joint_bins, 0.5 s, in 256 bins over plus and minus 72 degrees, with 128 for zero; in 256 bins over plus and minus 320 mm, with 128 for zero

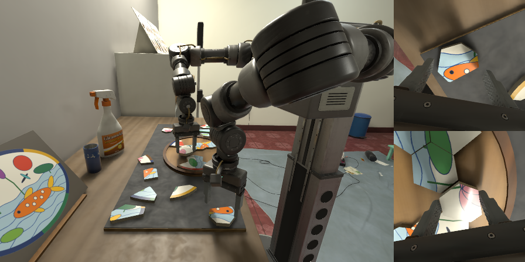R joints 91 19 -118 110 -63 -9 -95, 442 -150 58, 0 0 -100, 100 7 0, 64. L joints 90 32 -121 120 -63 -14 37, 408 229 56, 0 0 -100, 67 -75 0, 84. Torso joints 869. Camera 596 669 449, -23 -91 -34, -97 23 2

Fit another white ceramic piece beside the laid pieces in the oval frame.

127 128 128 127 129 127 128 130 128 128 128 128 128 128 128 194 128
